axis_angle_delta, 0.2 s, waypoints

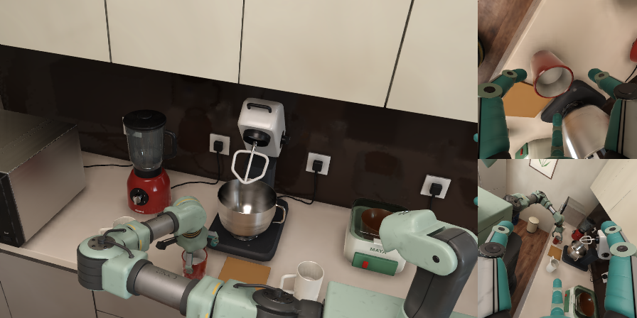R 323 -116 608, -6 95 -30, 100 4 -5, 142, tips 0 -82 147, 71 41 147, -71 41 147. L 444 517 119, 40 9 -91, 29 93 22, 107, tips 0 62 147, 53 -31 146, -54 -31 147. Camera -455 176 1031, 83 21 -52, 28 -96 6

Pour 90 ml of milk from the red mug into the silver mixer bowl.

right position: 0.0 0.0 0.0; rotation: 0.75 -0.66 0.01 0.1
left position: 0.3 0.0 -2.7; gripper: 10.0; thumb: 0.0 -0.3 0.0; index: -0.5 0.3 0.0; middle: 0.4 0.2 0.0
